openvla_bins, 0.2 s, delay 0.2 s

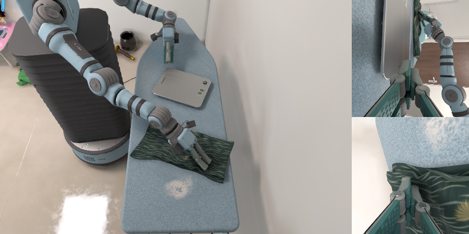R 101 162 906, 67 70 26, -53 21 82, 0. L -33 -258 1146, 0 93 -38, -4 -38 -92, 0. Camera 1735, 1 -57 -82

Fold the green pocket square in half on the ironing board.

124 116 117 128 123 129 0 128 128 128 128 128 128 0
